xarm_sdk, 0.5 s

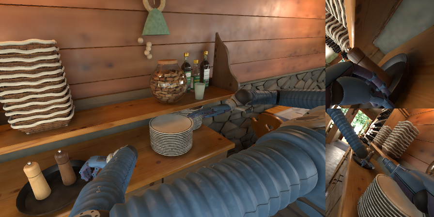R 429 198 1131, 1 44 -90, 42 81 40, 31, tips 62 120 84, 27 161 111, 4 173 117, -18 163 112. L 548 798 988, 24 44 -86, -42 -76 -50, 8, tips 16 -28 144, 23 -50 143, 6 -51 142, -11 -53 137. Camera -116 731 1558, 83 -40 -39, -45 -89 -4
right.set_servo_cartesian([429.1, 198.2, 1131.2, 155.9, -10.3, 157.2])
right.set_gripper_position(230)
right.move_thumb(62.1, 120.1, 84.0)
right.move_index(27.1, 160.7, 110.6)
right.move_middle(4.1, 172.5, 117.3)
right.move_ring(-18.5, 163.1, 112.0)
left.set_servo_cartesian([548.0, 798.1, 988.2, -149.8, 0.3, -28.9])
left.set_gripper_position(56)
left.move_thumb(15.7, -27.8, 144.4)
left.move_index(23.3, -50.3, 142.6)
left.move_middle(6.3, -50.6, 142.2)
left.move_ring(-11.0, -52.9, 136.6)

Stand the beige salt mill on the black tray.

right.set_servo_cartesian([429.8, 198.0, 1131.6, 155.9, -10.3, 157.2])
right.set_gripper_position(229)
right.move_thumb(62.2, 120.4, 84.2)
right.move_index(27.1, 161.2, 110.1)
right.move_middle(4.4, 172.3, 117.9)
left.set_servo_cartesian([547.8, 798.1, 989.4, -149.9, 0.2, -29.0])
left.set_gripper_position(188)
left.move_thumb(14.6, -19.6, 144.4)
left.move_index(23.4, -60.6, 142.7)
left.move_middle(6.3, -59.6, 141.2)
left.move_ring(-11.0, -60.9, 137.8)
